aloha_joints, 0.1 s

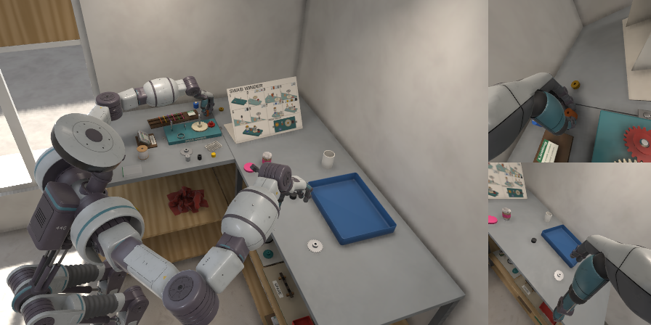R joints 36 109 20 108 99 -67 25, 661 -496 315, 0 0 -100, 100 0 0, 119, tips 21 -14 152, 30 130 154, 6 130 155. L joints 124 49 -88 61 66 -59 40, 997 518 30, 0 -1 -100, -93 -37 0, 14, tips 21 -41 153, 33 -75 155, 9 -76 154. Torso joints 266. Base. Camera -129 -1147 1387, 49 57 -66, 78 -63 4
[2.172, 0.857, -1.543, 1.059, 1.158, -1.030, 0.697, 0.12, 0.021, -0.041, 0.153, 0.033, -0.075, 0.155, 0.009, -0.076, 0.154, 0.630, 1.900, 0.342, 1.885, 1.725, -1.170, 0.444, 1.00, 0.021, -0.014, 0.152, 0.030, 0.130, 0.154, 0.006, 0.130, 0.155, 0.266, 0.000, 0.000, 0.000]

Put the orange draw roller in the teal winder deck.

[2.186, 0.863, -1.531, 1.066, 1.169, -1.045, 0.669, 0.00, 0.022, -0.051, 0.149, 0.032, -0.068, 0.153, 0.009, -0.070, 0.152, 0.632, 1.899, 0.341, 1.886, 1.725, -1.172, 0.444, 1.00, 0.021, -0.014, 0.152, 0.030, 0.130, 0.154, 0.006, 0.130, 0.155, 0.266, 0.000, 0.000, 0.000]
